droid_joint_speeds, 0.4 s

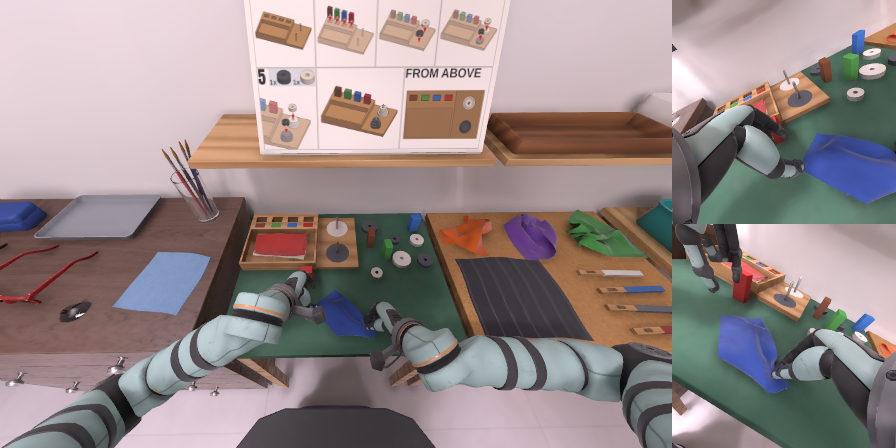R joints 39 52 -69 138 29 -88 125, 350 -79 18, 0 37 -93, 100 1 0, 0, tips 13 38 105, 13 48 106, 5 38 55. L joints 29 29 -44 135 43 -112 114, 399 52 70, 4 -36 -93, -99 -13 0, 23, tips 13 -15 104, 13 -64 106, 5 -37 62. Torso joints 191. Base. Head 0 37. Camera 179 -1 567, 66 0 -75, 0 -100 0

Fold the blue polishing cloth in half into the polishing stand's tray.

[0.00, 0.00, 0.00, 0.00, 0.00, 0.00, 0.00, 1.00, 0.000, 0.000, 0.000, 0.000, 0.000, 0.000, 0.000, 0.000, 0.000, -0.07, -0.24, -0.20, -0.20, -0.35, -0.12, 0.24, 0.71, 0.000, 0.000, 0.000, 0.000, 0.000, 0.000, 0.000, 0.000, 0.000, 0.001, 0.000, 0.000, 0.000, 0.00, 0.00]
